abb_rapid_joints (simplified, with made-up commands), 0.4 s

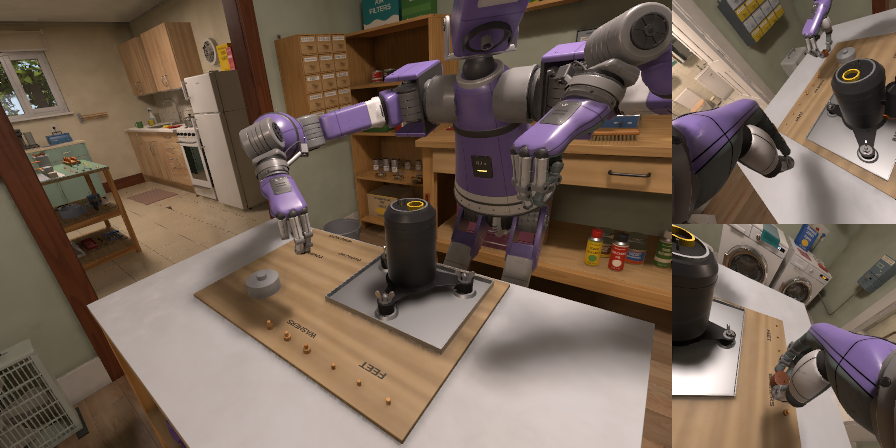R joints 105 44 -70 83 97 -66 -29, 588 -141 162, 0 0 -100, 44 90 0, 16, tips 15 31 124, 23 62 126, 6 61 125, -10 42 56. L joints 109 78 -62 131 87 -72 25, 423 219 251, 0 0 -100, -86 51 0, 0, tips 15 -38 124, 16 -56 126, 6 -43 74, -10 -40 66. Torso joints 416. Base. Camera 954 337 454, -64 -65 -40, -67 73 -13
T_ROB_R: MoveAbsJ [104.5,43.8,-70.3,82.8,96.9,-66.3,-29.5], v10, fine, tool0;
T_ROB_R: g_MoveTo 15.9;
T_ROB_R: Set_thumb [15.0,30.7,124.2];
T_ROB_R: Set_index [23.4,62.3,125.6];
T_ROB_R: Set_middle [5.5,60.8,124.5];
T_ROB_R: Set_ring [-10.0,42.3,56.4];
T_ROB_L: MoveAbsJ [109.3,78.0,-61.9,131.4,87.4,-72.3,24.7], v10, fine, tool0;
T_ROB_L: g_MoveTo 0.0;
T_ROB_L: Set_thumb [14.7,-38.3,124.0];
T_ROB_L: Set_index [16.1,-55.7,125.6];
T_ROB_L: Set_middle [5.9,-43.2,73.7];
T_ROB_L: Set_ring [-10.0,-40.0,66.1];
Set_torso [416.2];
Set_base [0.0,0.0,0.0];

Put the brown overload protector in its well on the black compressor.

T_ROB_R: MoveAbsJ [111.9,43.8,-70.7,97.5,94.4,-69.2,-9.9], v300, fine, tool0;
T_ROB_R: g_MoveTo 1.3;
T_ROB_R: Set_thumb [17.0,47.4,119.2];
T_ROB_R: Set_index [21.9,52.2,122.5];
T_ROB_R: Set_middle [5.4,54.2,121.6];
T_ROB_R: Set_ring [-9.9,41.5,56.8];
T_ROB_L: MoveAbsJ [109.1,78.0,-62.1,131.5,87.2,-72.2,24.7], v10, fine, tool0;
T_ROB_L: Set_thumb [14.8,-38.1,124.0];
T_ROB_L: Set_index [15.9,-55.8,125.6];
T_ROB_L: Set_middle [5.9,-43.2,73.8];
T_ROB_L: Set_ring [-9.9,-40.0,66.2];
Set_torso [417.1];
Set_base [-0.1,0.0,0.0];
